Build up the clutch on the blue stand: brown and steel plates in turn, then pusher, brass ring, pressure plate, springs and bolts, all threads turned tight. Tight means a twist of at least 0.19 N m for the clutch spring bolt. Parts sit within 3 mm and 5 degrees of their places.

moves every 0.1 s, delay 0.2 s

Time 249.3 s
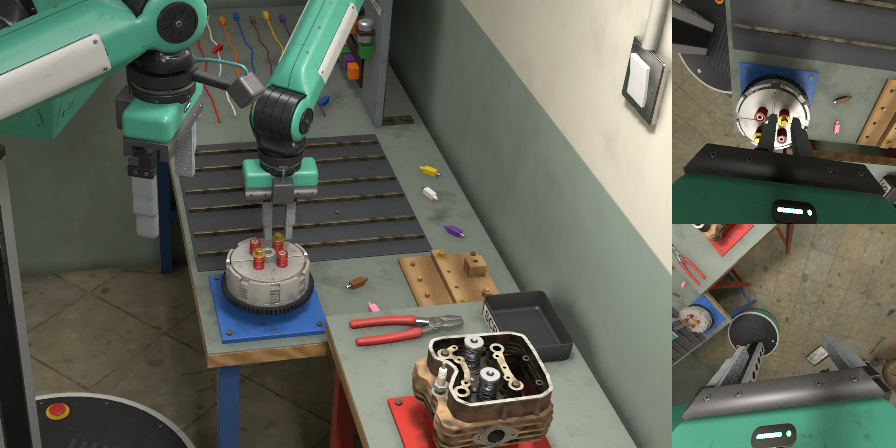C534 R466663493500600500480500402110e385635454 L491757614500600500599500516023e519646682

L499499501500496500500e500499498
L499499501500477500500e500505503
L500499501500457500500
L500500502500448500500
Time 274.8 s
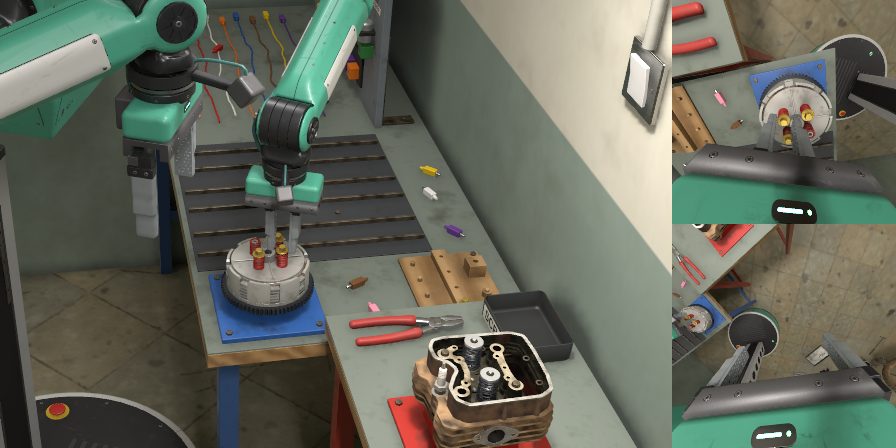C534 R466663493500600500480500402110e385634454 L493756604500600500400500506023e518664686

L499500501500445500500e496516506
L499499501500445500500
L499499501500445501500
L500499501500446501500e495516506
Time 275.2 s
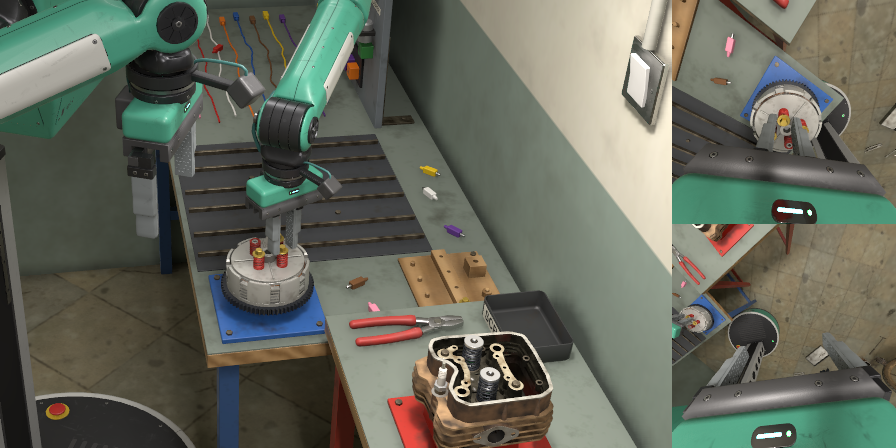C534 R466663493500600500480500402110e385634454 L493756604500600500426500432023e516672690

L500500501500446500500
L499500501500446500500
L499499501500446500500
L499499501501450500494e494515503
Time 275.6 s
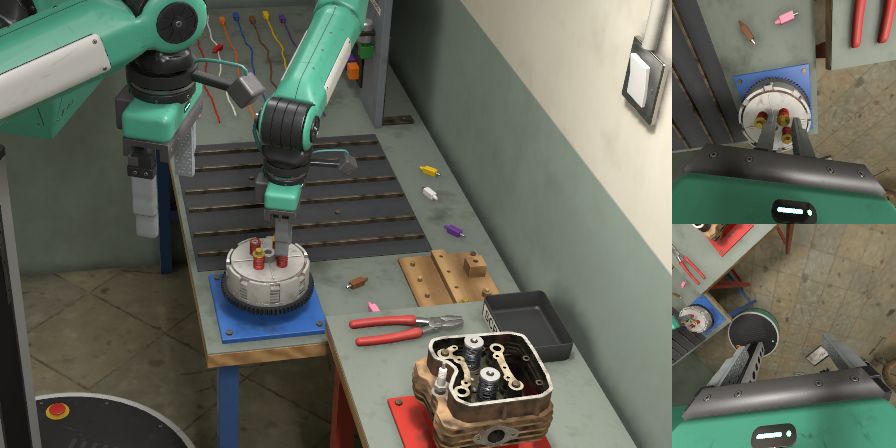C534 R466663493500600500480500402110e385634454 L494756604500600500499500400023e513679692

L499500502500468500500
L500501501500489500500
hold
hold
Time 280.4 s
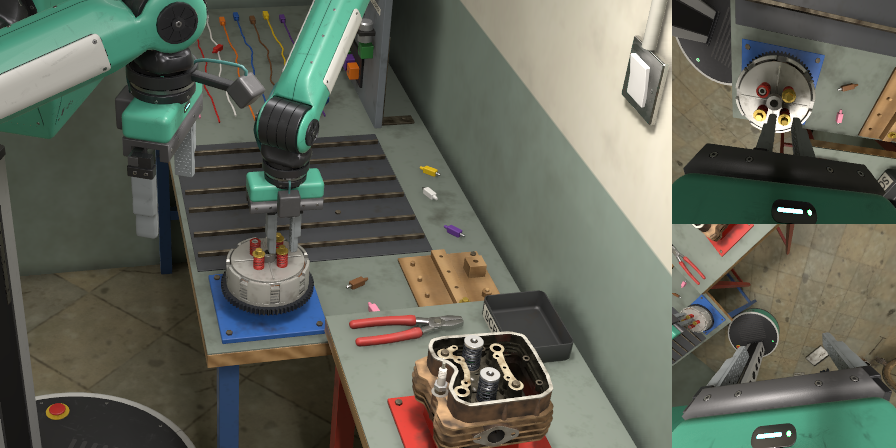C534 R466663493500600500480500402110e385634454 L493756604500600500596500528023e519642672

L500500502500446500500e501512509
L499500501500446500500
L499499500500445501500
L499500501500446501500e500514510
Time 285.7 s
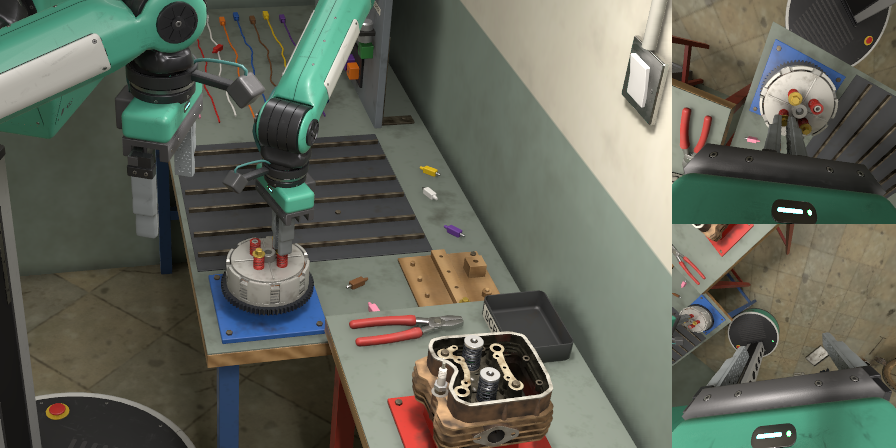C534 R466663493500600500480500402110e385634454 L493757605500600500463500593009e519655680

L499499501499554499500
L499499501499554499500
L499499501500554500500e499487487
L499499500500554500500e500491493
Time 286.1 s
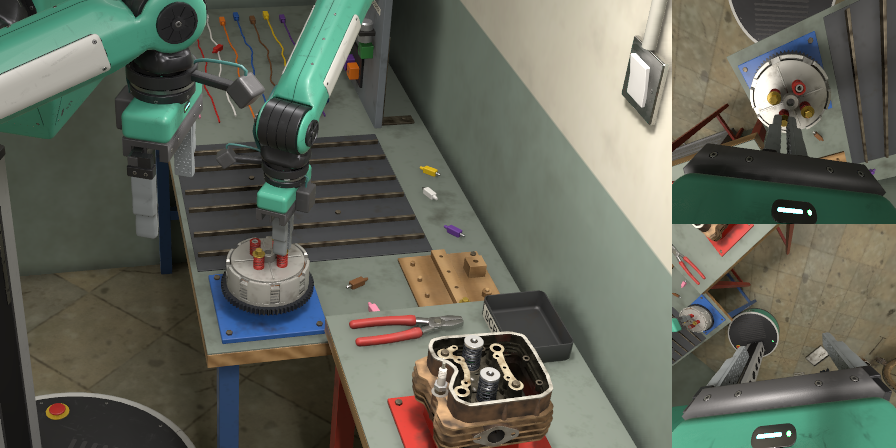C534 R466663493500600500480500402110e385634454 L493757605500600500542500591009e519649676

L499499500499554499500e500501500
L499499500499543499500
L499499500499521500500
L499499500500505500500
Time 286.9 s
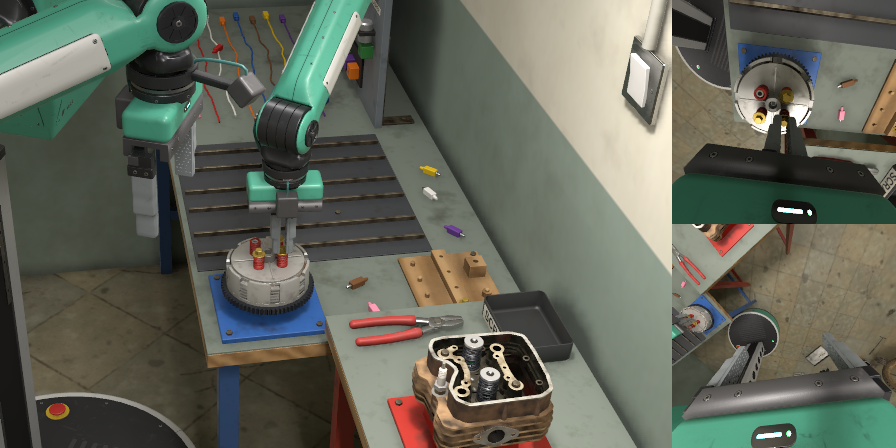C534 R466663493500600500480500402110e385634454 L493757605500600500599500515009e519645673

L499498501
hold
L500499501500488500500
L500500501500466500500
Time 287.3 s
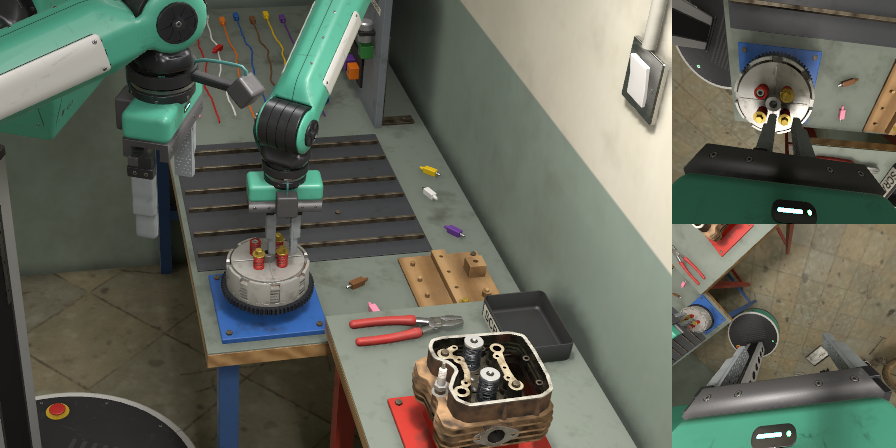C534 R466663493500600500480500402110e385634454 L493757604500600500599500514023e519645674

L499500501500451500500
L499499502500446501500
L499499501500446501500
L499500502500446500500
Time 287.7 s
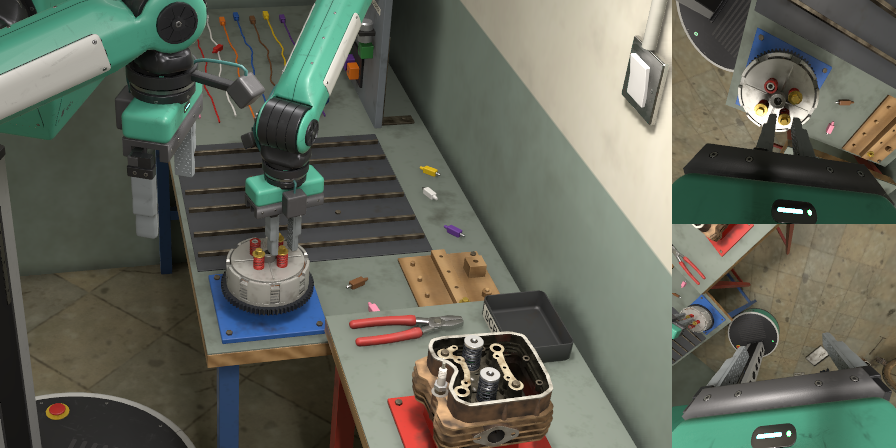C534 R466663493500600500480500402110e385634454 L494757604500600500584500554023e519648676

L499500501501445500500e500512507
L499499501500446500500
L500499501500446500500
L500499501500446501500
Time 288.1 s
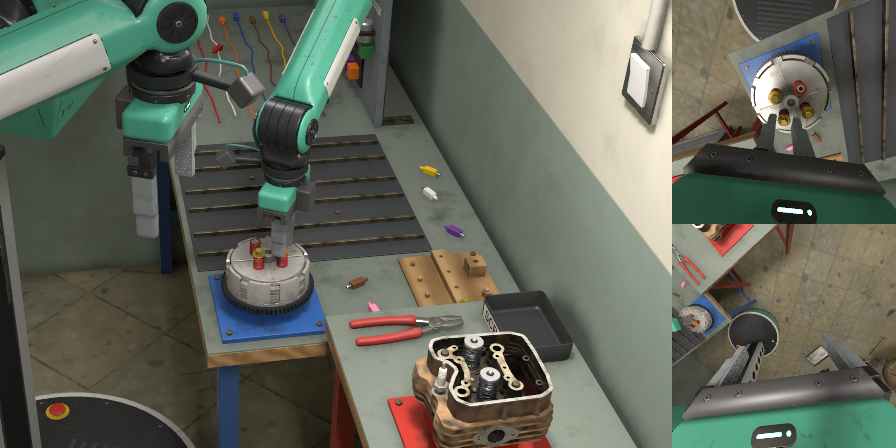C534 R466663493500600500480500402110e385635454 L493757605500600500519500598023e519655680

L499500501500446501500
L499500501500446500500
L499499501500446500500e497514507
L499499501500445500500
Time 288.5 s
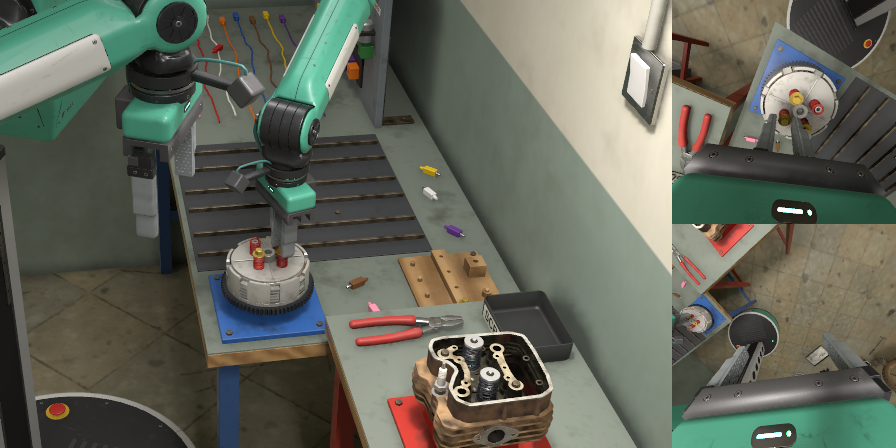C534 R466663493500600500480500402110e385635454 L494757604499600500443500582023e518662685

L499500501500445500500
L499500502500446500500
L500499501500446500500e496515506
L500499501500446500500
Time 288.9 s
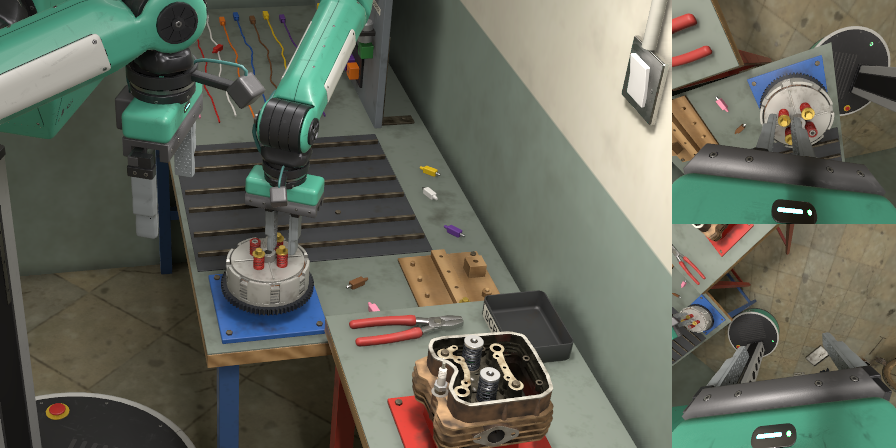C534 R466663493500600500480500402110e385634454 L493757604500600500401500516023e517668688

L499499501500446500500
L499499501500446500500
L499499501500446500500e494517505
L499500501500446501500
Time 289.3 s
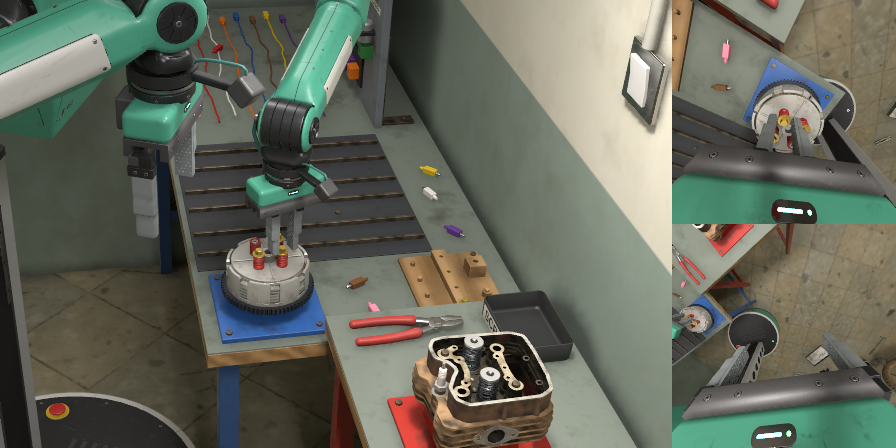C534 R466663493500600500480500402110e385634454 L494756604500600500420500440023e514676691

L499500501500446501500
L500500501500446500500e493517504
L500499501501445500500
L499499501500445500500
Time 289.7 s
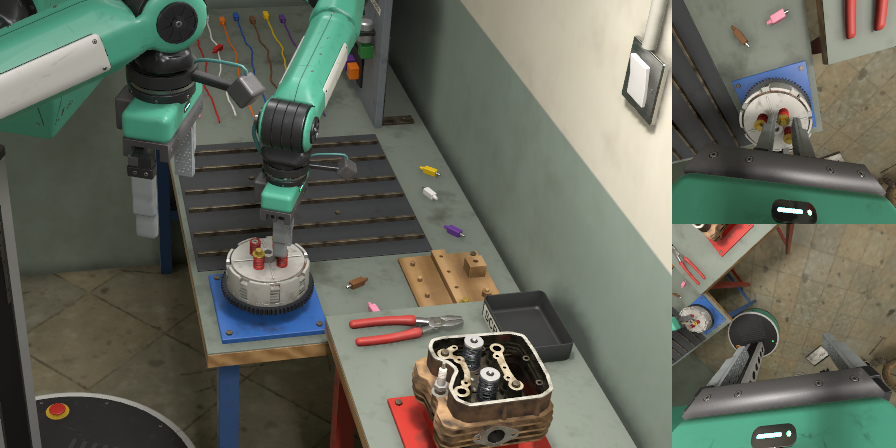C534 R466663493500600500480500402110e385634454 L493757604499600500488500401023e511684694

L499500501500458500494
L499500501500480500500
L499500501
hold
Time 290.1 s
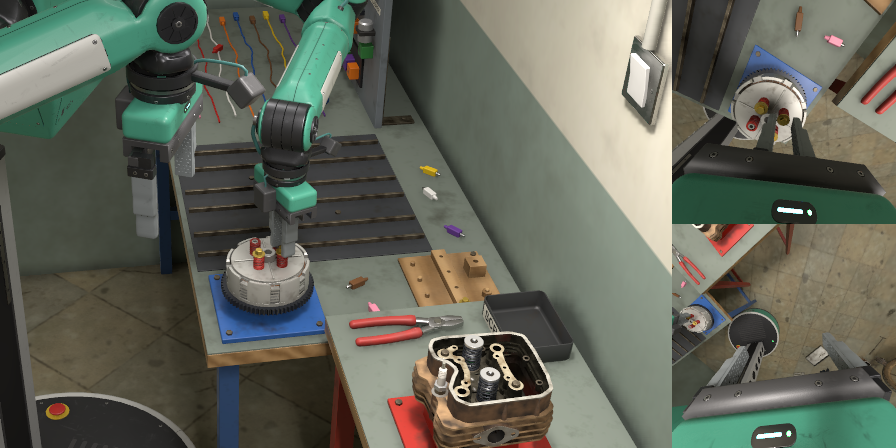C534 R466663493500600500480500402110e385634454 L494757604500600500558500419021e508691696

L499500501500500500483
hold
hold
hold
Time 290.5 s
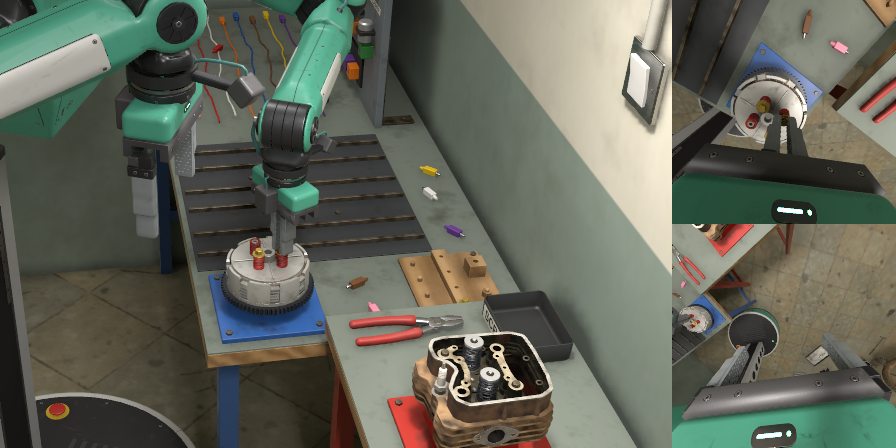C534 R466663493500600500480500402110e385634454 L493757605500600500562500422009e508692696

L500500501500504500500
L500500501499522500500e506489497
L500500501499542500500
L500500501500552499500
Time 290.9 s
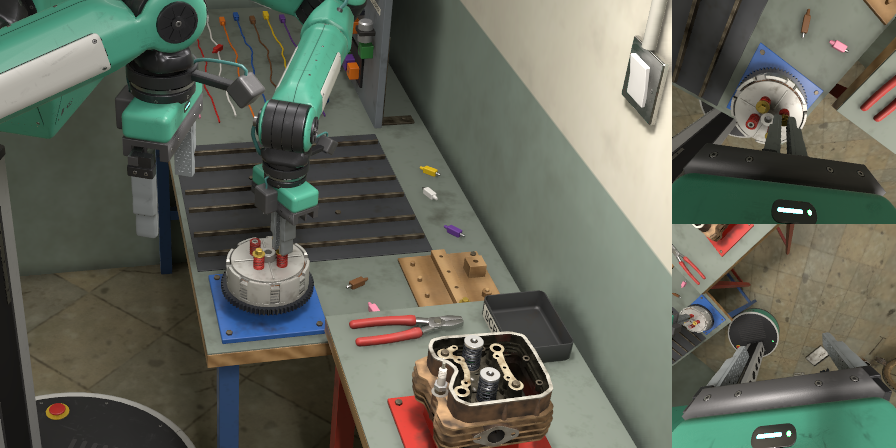C534 R466663493500600500480500402110e385634454 L493757605500600500557500418009e508692696

L500500501500555499500
L500500501499554499500e508480494
L500500501499555499500
L500500501499555499500
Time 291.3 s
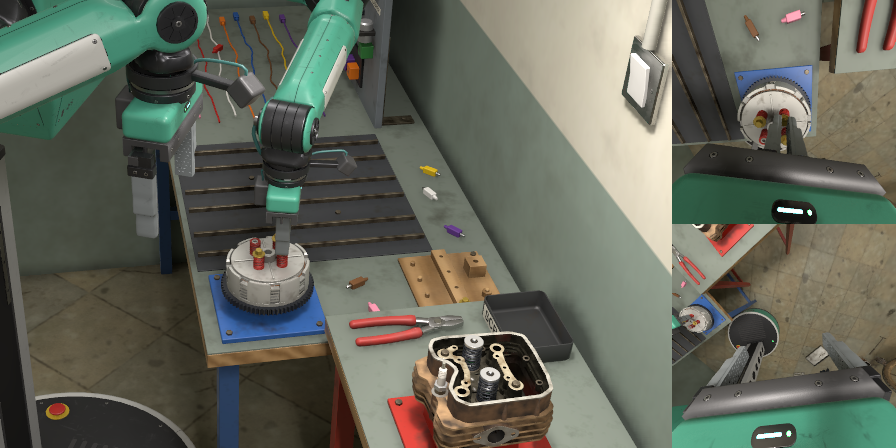C534 R466663493500600500480500402110e385634454 L493757605499600500485500401009e511684694

L500500501499554499500
L500500501499554499500e506481492
L500500501500554499500
L500499501500554499500
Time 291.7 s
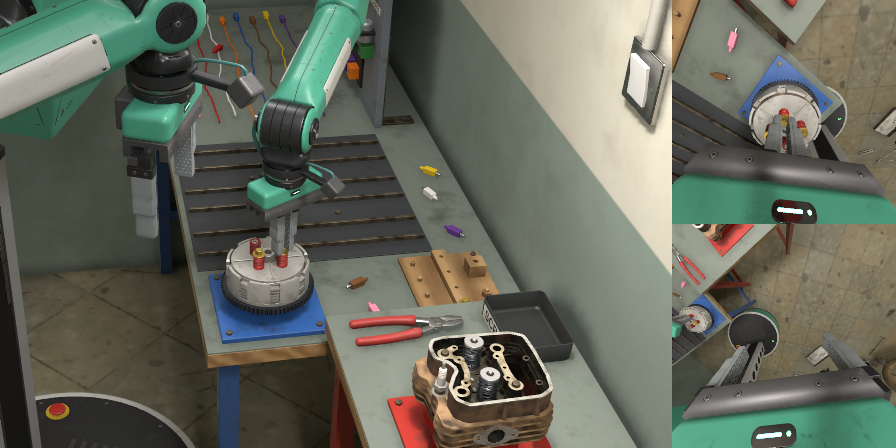C534 R466663493500600500480500402110e385634454 L493757605500600500418500442009e514677691

L500499501499554499500
L500499501499555499500e504482491
L500499501500555499500
L500499501500554499500
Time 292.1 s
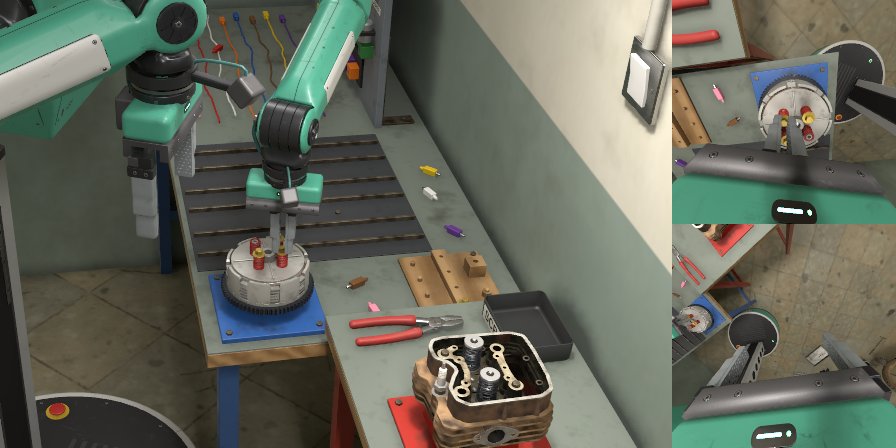C534 R466663493500600500480500402110e385634454 L493757605500600500402500519009e517669688

L500499501500554500500
L500499501500554500500e503483490
L500499501499554499500
L500499501499555499500
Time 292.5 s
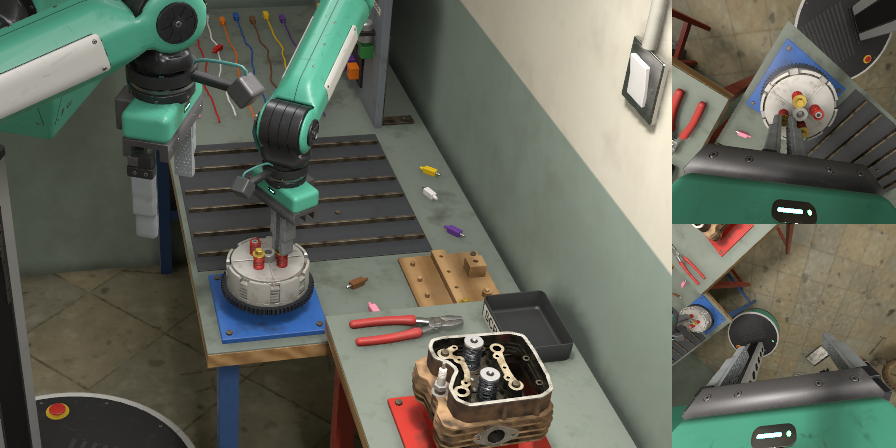C534 R466663493500600500480500402110e385634454 L493757605499600500446500584009e518662685

L500499501499554499500e501485489
L500499501500554499500
L500499501500554499500
L500499500500554499500
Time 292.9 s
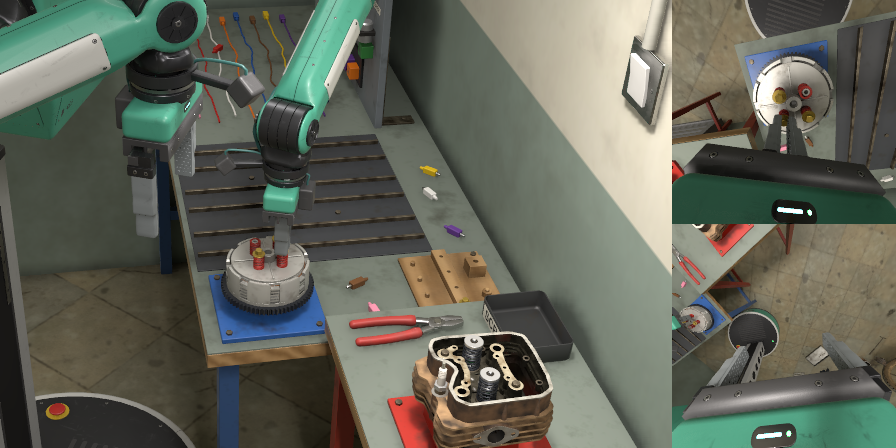C534 R466663493500600500480500402110e385634454 L493757605500600500523500597009e519655681

L499499500499555499500e500486489
L499499500499554499500
L499499500499551499500
L499499500500532500500
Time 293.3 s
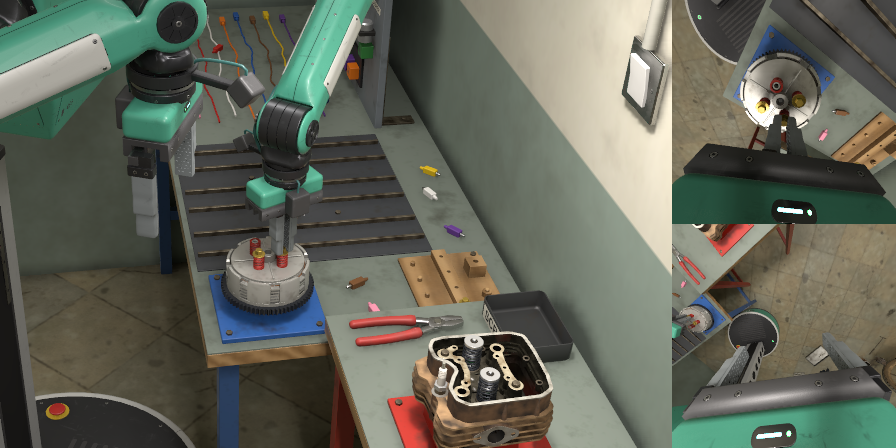C534 R466663493500600500480500402110e385634454 L493757605500600500586500551009e519649676

L499499501500511500500
hold
hold
L499499500500500500514
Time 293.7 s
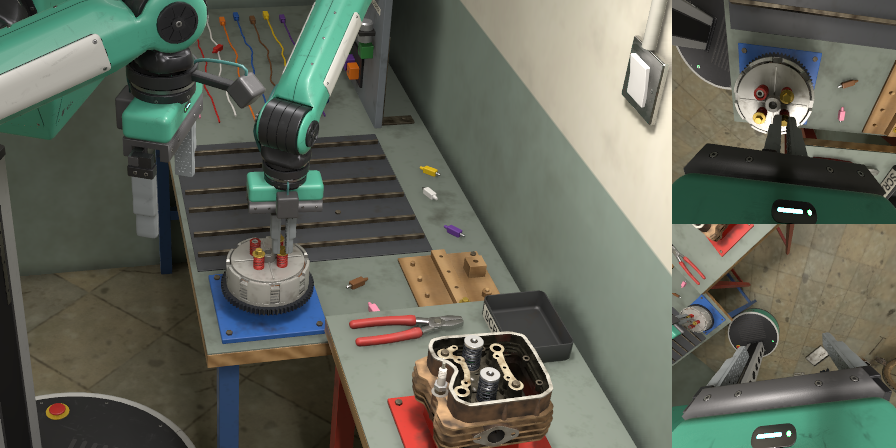C534 R466663493500600500480500402110e385634454 L493757605500600500599500515009e519646674

hold
L499499501
hold
L500499502499488500500
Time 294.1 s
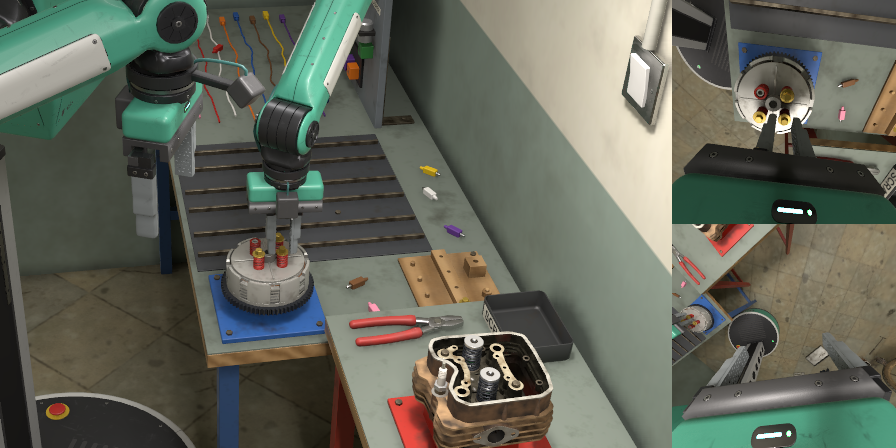C534 R466663493500600500480500402110e385634454 L493757604500600500599500515023e519646674

L500499501500467500500e500507504
L499500501500451500500
L499499501500446500500
L499499501500446500500
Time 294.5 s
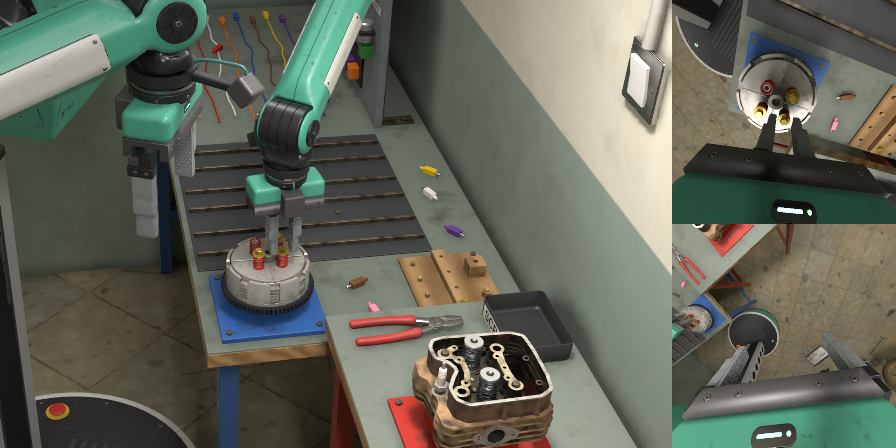C534 R466663493500600500480500402110e385635454 L494757604500600500589500545023e519647675

L499500502500446500500
L499500502500446500500e499514507
L499499501500446500500
L500499500500446500500
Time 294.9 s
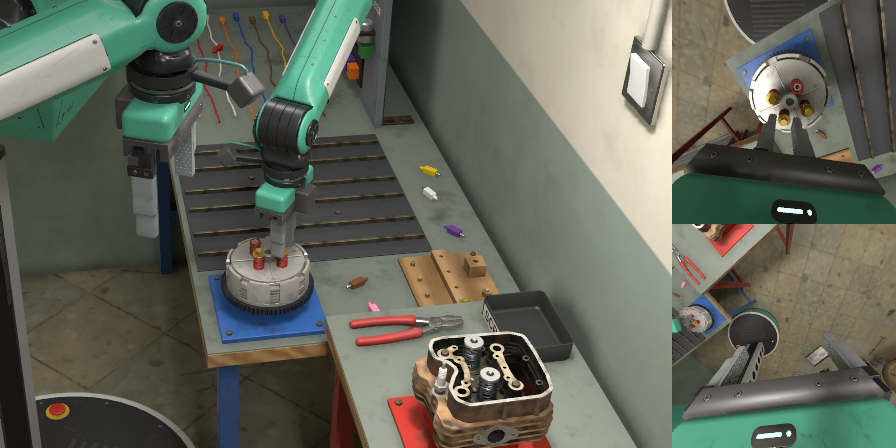C534 R466663493500600500480500402110e385635454 L493757605500600500529500596023e519653679

L499500501500446501500
L499499501500445500500e498515508
L500499502500446500500
L499499501500446500500
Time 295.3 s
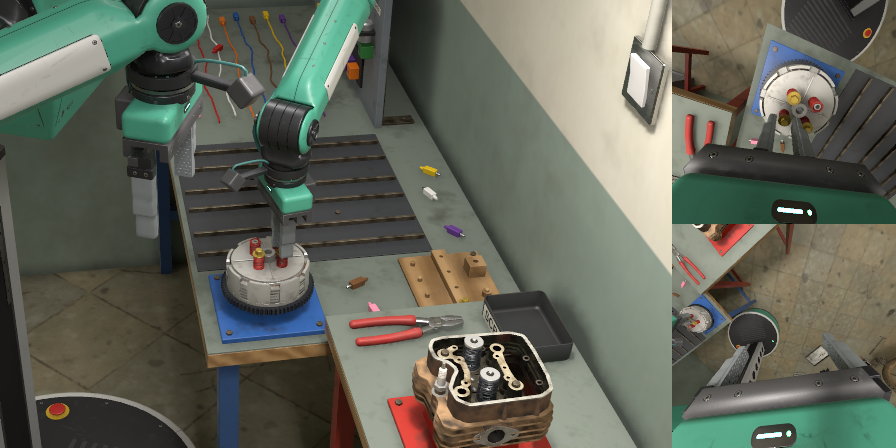C534 R466663493500600500480500402110e385634454 L493757604500600500452500588023e518660683

L499500501500445500500e497516508
L499500501500445500500
L500499501500446500500
L500499501500446500500e496516507
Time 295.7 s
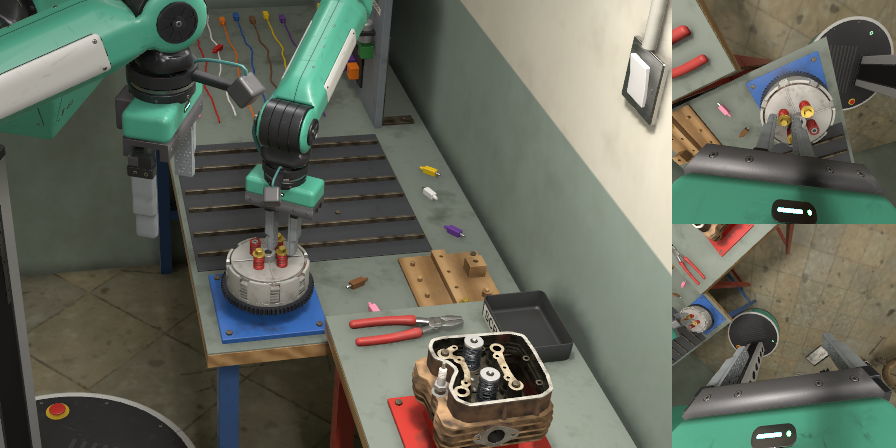C534 R466663493500600500480500402110e385634454 L493757604500600500403500525023e517666687

L499500501500446500500
L499500501500446500500
L499499501500446500500e495516506
L499499501500445500500
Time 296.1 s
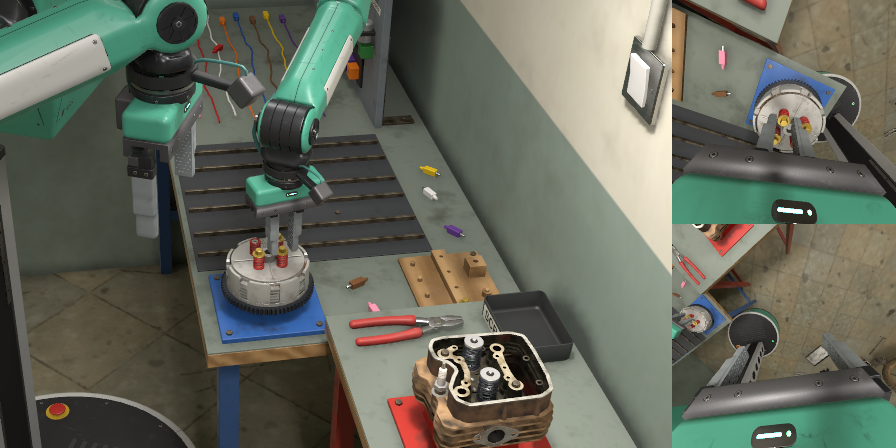C534 R466663493500600500480500402110e385634454 L493757604500600500414500448023e515673690

L499499501500445500500
L499500501500446500500
L499500501500446500500e493517505
L500499501500446500500
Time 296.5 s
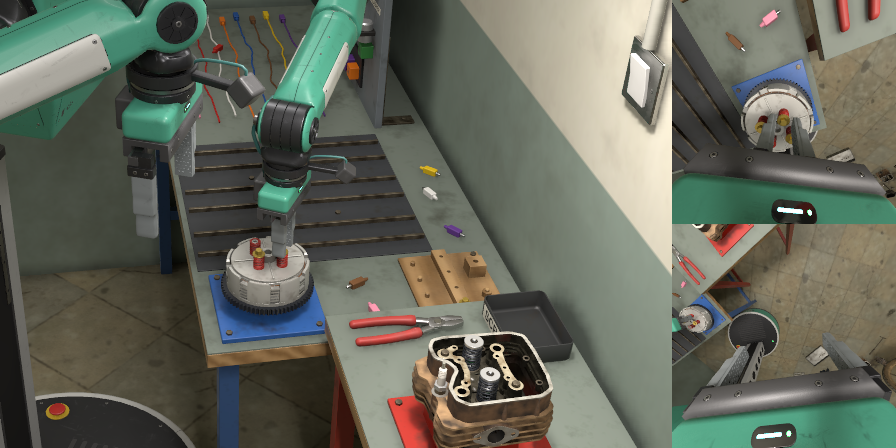C534 R466663493500600500480500402110e385634454 L494757604500600500479500402023e513681693

L500499501500446500500
L499500502500458501494
L499501501500479500500
hold
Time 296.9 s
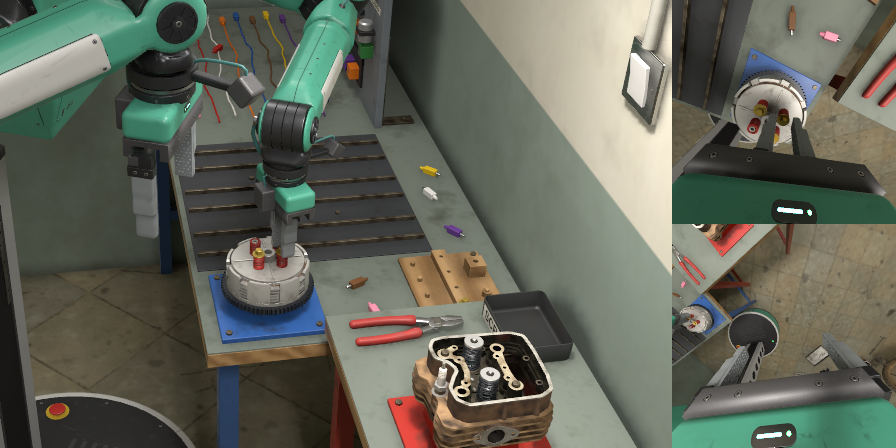C534 R466663493500600500480500402110e385634454 L493757604500600500554500416023e509689695

hold
hold
L499499501500500500483
hold
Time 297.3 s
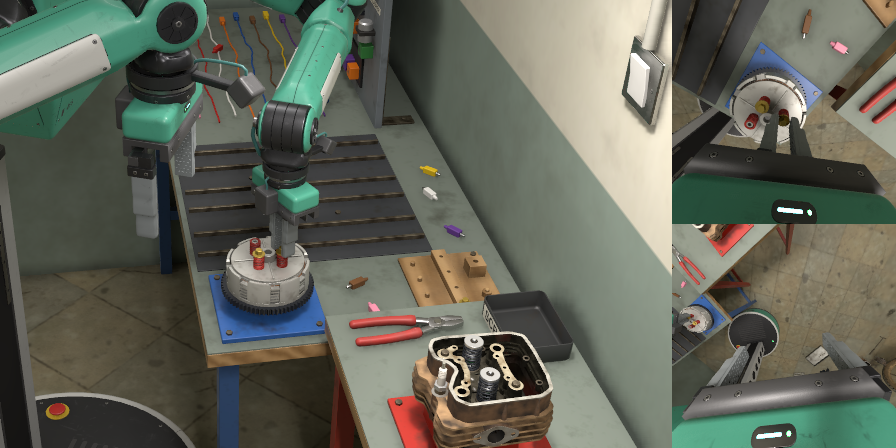C534 R466663493500600500480500402110e385634454 L494757604500600500562500422017e508692695

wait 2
L500503501
L500509501e500501499
L500512501499512500500e501498498
L500512501499534500500e504492496
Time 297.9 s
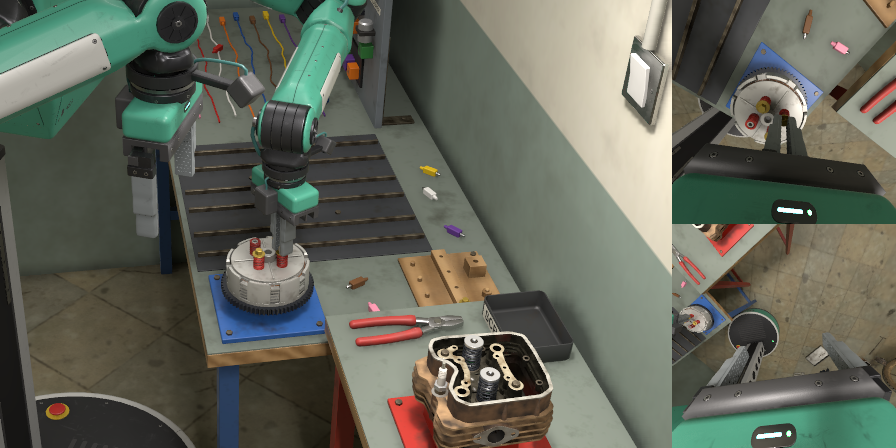C534 R466663493500600500480500402110e385634454 L493757605500600500563500422009e508692695

L500511501500549500500e507487494
L500511501500554500500e507486493
L500511501500554500500e507485493
L500511501499556499500
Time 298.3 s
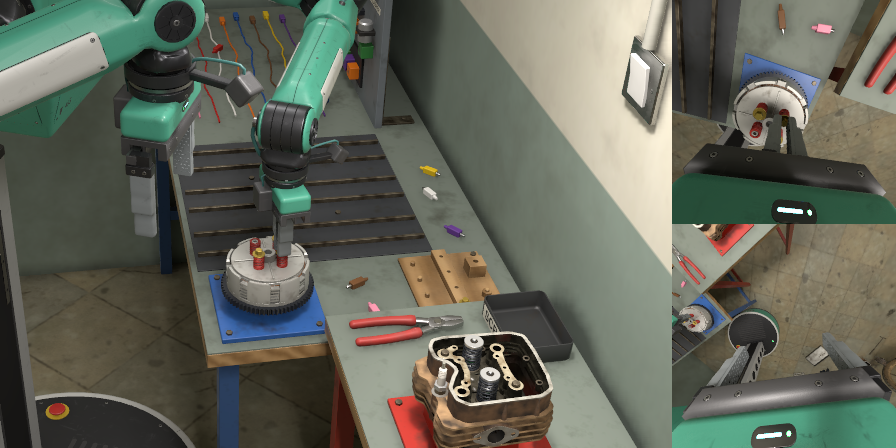C534 R465663493500600500480500402110e385634454 L493757605500600500525500403009e510686694

L500511501499555499500
L500511501499555500500
L500511501500554500500e505487490
L500511501500555500500e505486490
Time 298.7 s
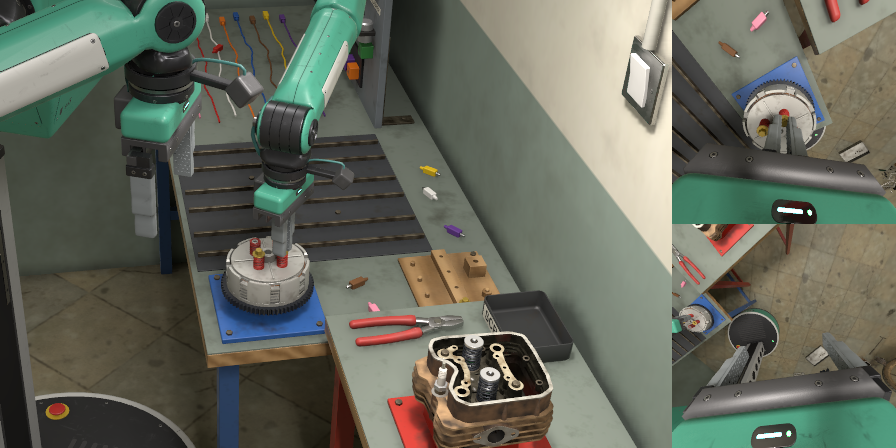C534 R465663493500600500480500402110e385634454 L493757605500600500447500415009e514678692

L500511501499555500500e504487489
L500511501499555500500e504487490
L500511501499554500500e503489490
L500511501499555500500e502491490
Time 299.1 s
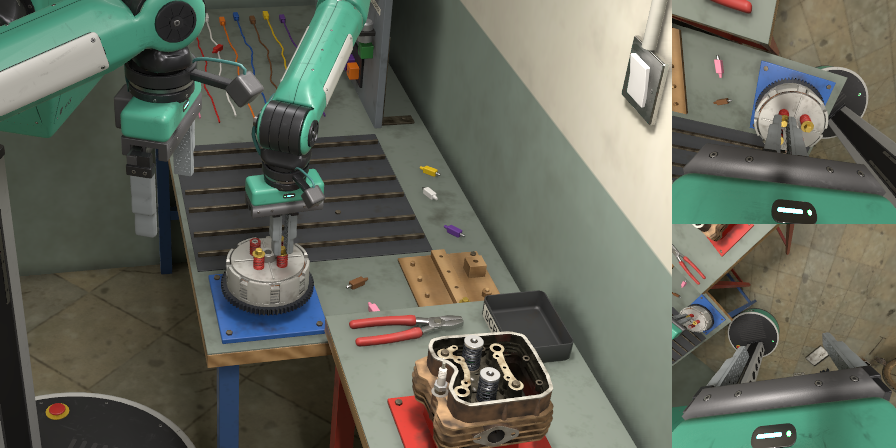C534 R465663493500600500480500402110e385634454 L493757605500600500402500479009e516670688

L500511501499556499500e503488490
L500511501499556499500
L499511501500555500500
L500511501500555500500
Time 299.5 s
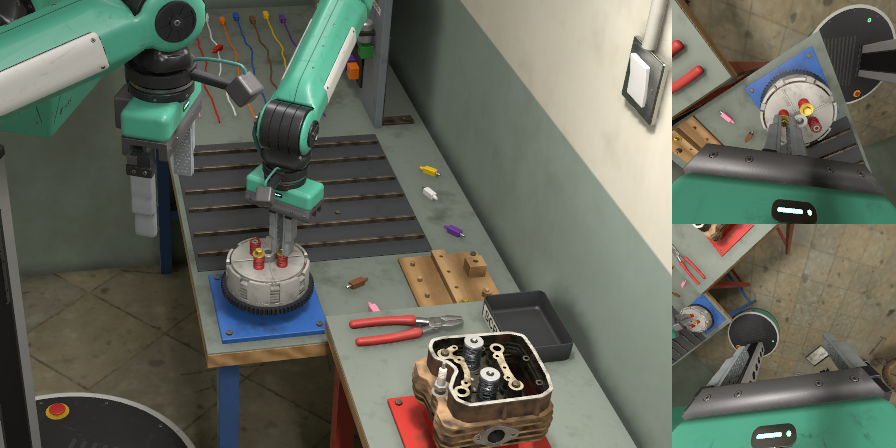C534 R465663493500600500480500402110e385634454 L493757605500600500417500555009e518663685

L500511501500557500500e501491485
L500511501499557499500e501489486
L500511501499556500500e501489487
L500511501499556500500
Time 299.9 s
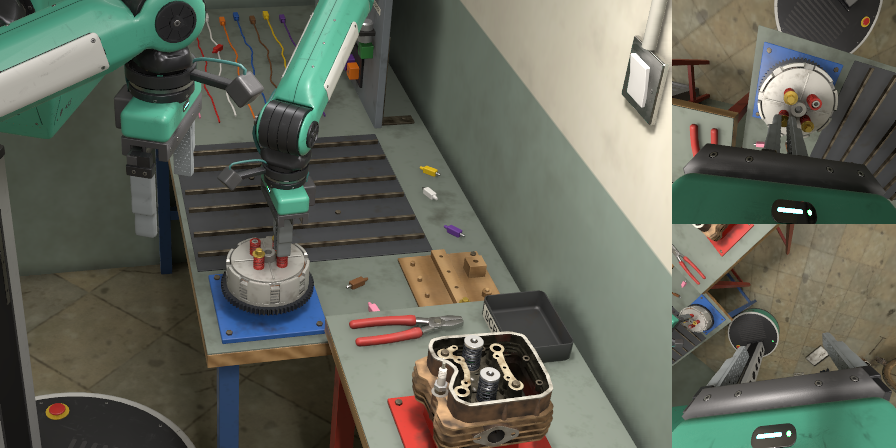C534 R465663493500600500480500402110e385634454 L493757605500600500481500598010e519656680

L501511500499556500500
L501511500499556500500
Re500500499 L501511499499556500500e500506496
L501511499499556500500e501508497
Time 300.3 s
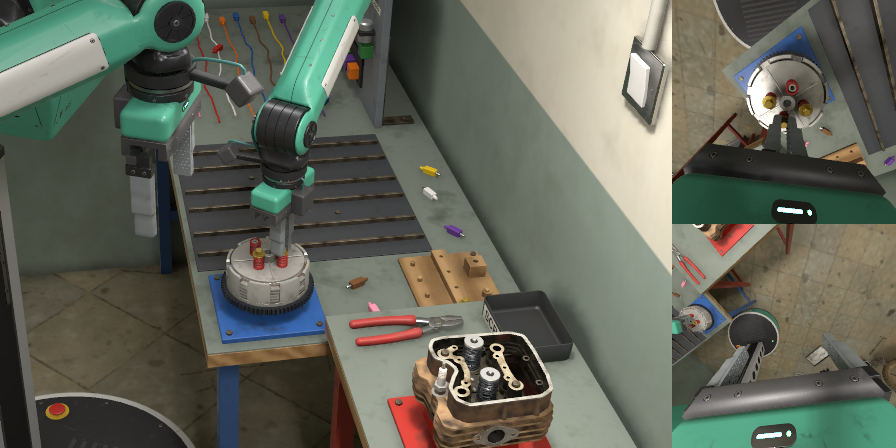C534 R465663493500600500480500402110e385635454 L493757605500600500558500582009e519649676

L500511500499545500500
L499511500499523500500
hold
hold
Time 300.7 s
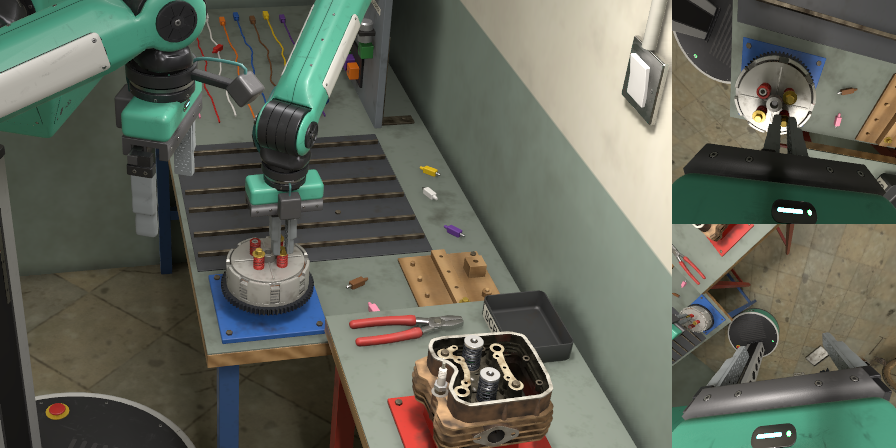C534 R465663493500600500480500402110e385635454 L494757605500600500598500520010e519647674

L499505501500500501515
L499499501
L499493501
L500487501
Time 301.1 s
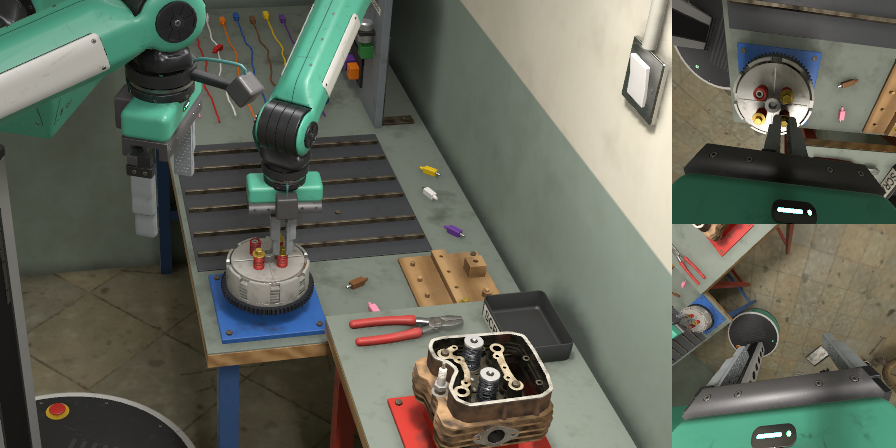C534 R466663493500600500480500402110e385635454 L493757605500600500599500514010e519647674

L499486502
L498488502499496499500
L499493501500478500500
L500497501500458500500
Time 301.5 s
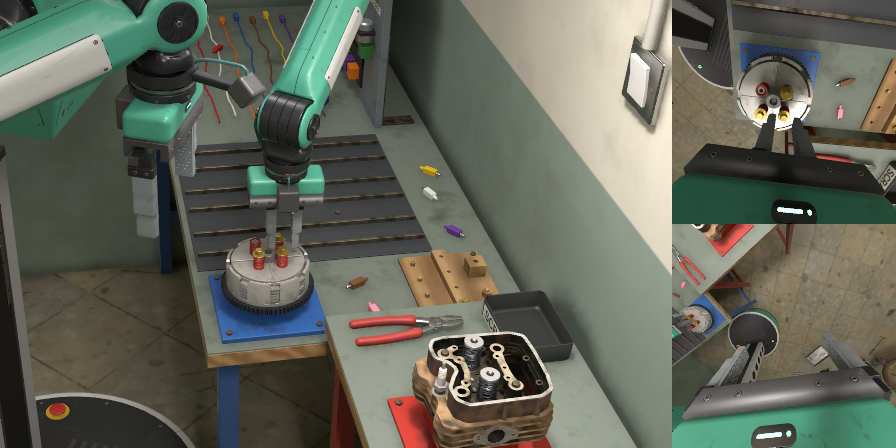C534 R466663493500600500480500402110e385635454 L494753604499600500599501515024e519644675

L500500501500448500500e500511505
Re500498500 L499500501500445500500
L499500501500446501500
L499500501500446500500
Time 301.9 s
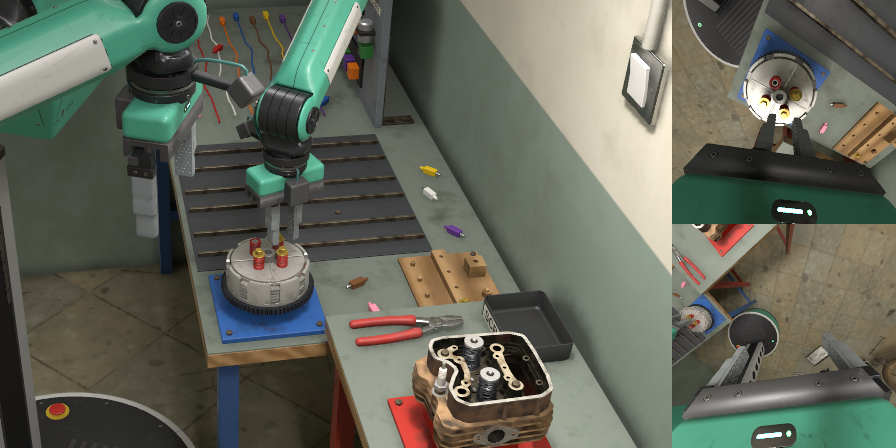C534 R466663493500600500480500402110e385635454 L494752604500600500579500562024e519646678

L499500502500446500500
L500500501500448500500
L507501501500465500500
L514504502500482500500
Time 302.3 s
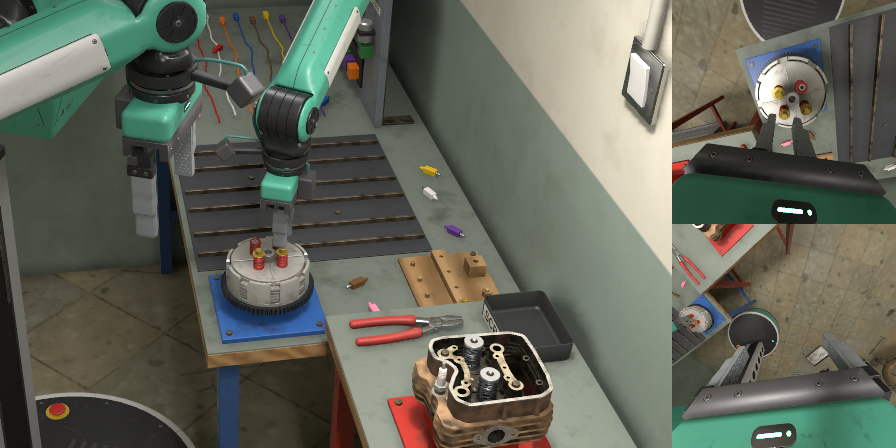C534 R466663493500600500480500402110e385635454 L493752605500600500510500599024e519651681

L526506502499487500500
L536509503499485500492e499504507
L541510503500483500500
L542510502500483500500
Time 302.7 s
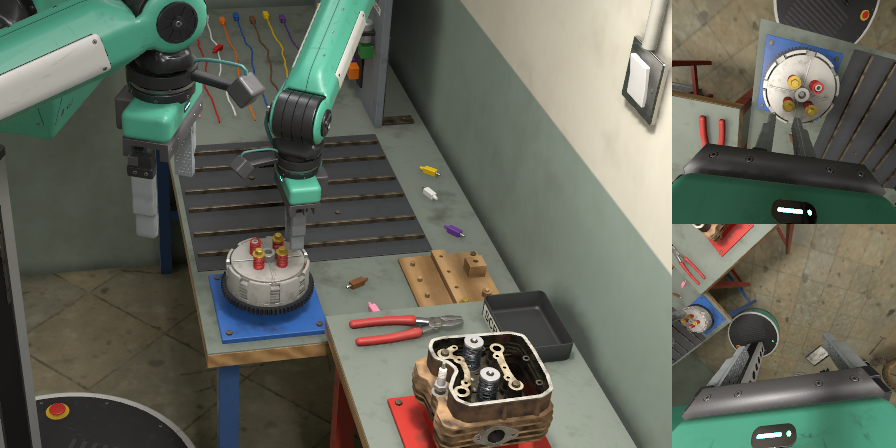C534 R466663493500600500480500402110e385635454 L500753605500600500472500596024e519655685

L542510502500483500500
L542510503500482500500
L542510503500482499500
L541510503500483499500
